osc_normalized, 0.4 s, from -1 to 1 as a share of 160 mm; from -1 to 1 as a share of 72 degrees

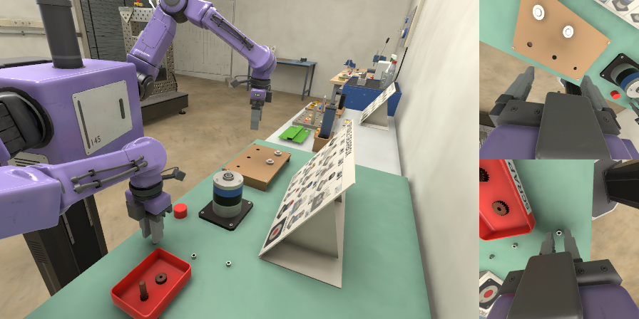R 303 -143 34, 0 0 -100, -95 32 0, 22. L 491 310 197, 0 0 -100, 0 -100 0, 94. Base. Camera 562 -557 488, -12 88 -46, 98 17 7

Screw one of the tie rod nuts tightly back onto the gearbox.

[0.008, 0.002, -0.107, 0.000, 0.000, 0.000, 0.53, 0.000, 0.000, 0.000, 0.000, 0.000, 0.000, -1.00, 0.000, 0.000, 0.000]
